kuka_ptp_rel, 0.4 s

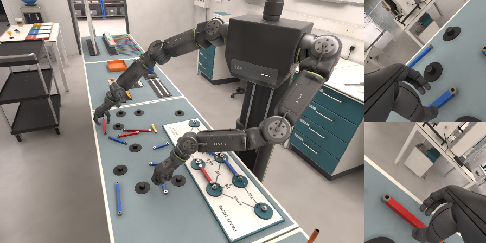R joints 30 66 -67 47 88 -13 13, 434 -651 29, 0 0 -100, 85 -52 0, 31, tips 13 17 105, 20 61 106, 5 61 105, -9 34 55, -18 33 50. L joints 41 -2 -69 60 18 -48 33, 529 -116 44, 0 0 -100, -85 53 0, 30, tips 13 -18 104, 19 -61 105, 5 -61 105, -8 -34 56, -18 -33 50. Torso joints 904. Base. Camera 980 321 737, -66 -51 -55, -63 77 3

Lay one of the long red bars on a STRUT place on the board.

R: PTP_REL {A1 -0.82, A2 -2.26, A3 2.17, A4 -3.30, A5 4.05, A6 -0.29, A7 -6.19}
R: GRIP(30.6)
L: PTP_REL {A1 -0.03, A2 0.04, A3 -0.01, A4 0.13, A5 -0.07, A6 -0.06, A7 0.06}
